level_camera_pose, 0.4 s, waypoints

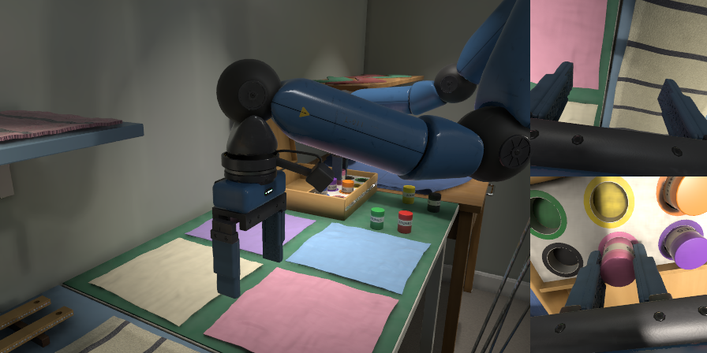R 232 351 1248, 0 100 0, -52 0 -86, 33. L -18 260 481, 0 100 0, -52 0 -85, 94. Base. Camera 426, 0 27 96, 100 1 0
R558588562500600500448500414033 L495565370500600500448500415094 B500500500

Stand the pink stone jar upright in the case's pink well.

R558590562500600500448500415030
